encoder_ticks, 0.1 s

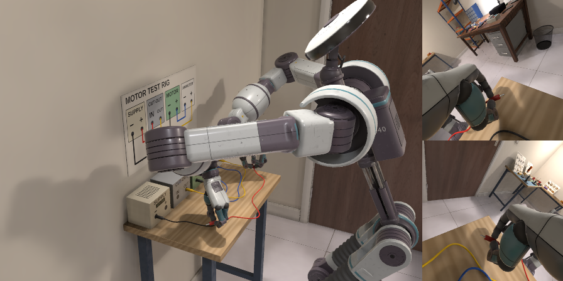R joints 115 46 -118 118 -78 93 39, 469 -237 56, -1 0 -100, -87 -50 1, 0, tips 24 45 133, 27 70 135, 9 55 79. L joints 117 45 -122 123 -79 90 43, 433 226 53, 0 -1 -100, 85 -52 1, 0, tips 24 -45 133, 27 -71 135, 9 -55 79. Torso joints 462. Base. Camera -127 1365 931, 42 -82 -40, -89 -45 0
3362,2573,700,3389,1157,3108,2497,0,24,45,133,27,70,135,9,55,79,3378,2565,664,3448,1144,3071,2538,0,24,-45,133,27,-71,135,9,-55,79,462,0,0,2048

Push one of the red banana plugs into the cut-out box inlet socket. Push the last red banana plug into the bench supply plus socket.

3363,2525,709,3354,1153,3122,2461,0,25,52,129,29,64,131,9,55,80,3392,2516,648,3455,1082,3117,2424,0,25,-52,130,29,-64,132,9,-55,80,462,0,0,2048
